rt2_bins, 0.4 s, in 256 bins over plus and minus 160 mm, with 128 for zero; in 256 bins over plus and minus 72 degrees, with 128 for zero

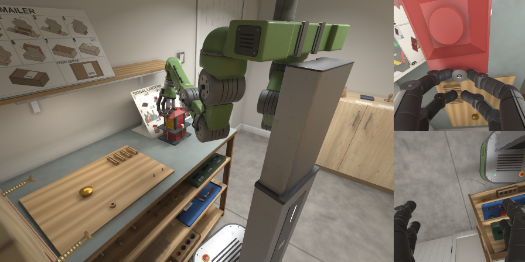R 164 -464 89, 0 0 -100, 0 100 0, 126, tips 18 -74 147, 18 74 147, -18 74 147, -18 -74 147. L 555 112 188, -3 29 -96, -100 -8 0, 19, tips 18 18 146, 18 -18 146, -18 -10 143, -18 10 144. Base. Camera -325 650 635, 66 -58 -48, -65 -76 3

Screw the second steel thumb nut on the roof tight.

0 128 128 128 128 128 128 0 128 128 128 128 128 128 128 128 128 128 128 128 137 124 128 128 128 46 247 128 125 128 128 131 127 128 130 128 128 126 128 128 128 128
